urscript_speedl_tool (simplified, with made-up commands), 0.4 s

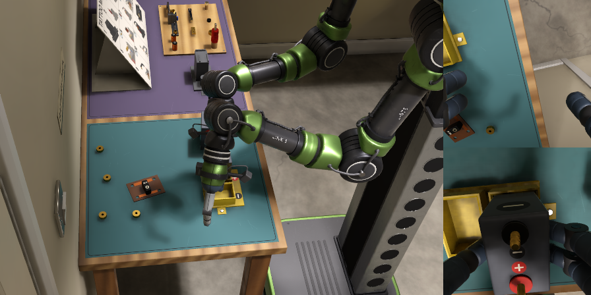R 69 1275 1086, 0 100 1, -14 -1 99, 41, tips 0 -29 145, 12 29 146, -12 29 147. L 48 1172 864, 0 100 0, -19 0 -98, 88, tips 0 53 145, 12 -52 147, -12 -52 147. Base. Camera 1365, 5 75 66, 100 -6 0

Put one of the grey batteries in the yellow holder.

right: speedl(in_tool([-0.002, 0.000, 0.004, 0.00, 0.00, 0.00]), a=5)
right: rq_move(158)
right: set_thumb([0.000, -0.071, 0.023])
right: set_index([0.000, 0.063, 0.016])
right: set_middle([0.000, 0.064, 0.016])
left: speedl(in_tool([0.000, 0.000, 0.000, 0.00, 0.00, 0.00]), a=5)
left: rq_move(77)
left: set_thumb([0.000, 0.000, 0.000])
left: set_index([0.000, 0.000, 0.000])
left: set_middle([0.000, 0.000, 0.000])
set_base([0.000, 0.000, 0.000])
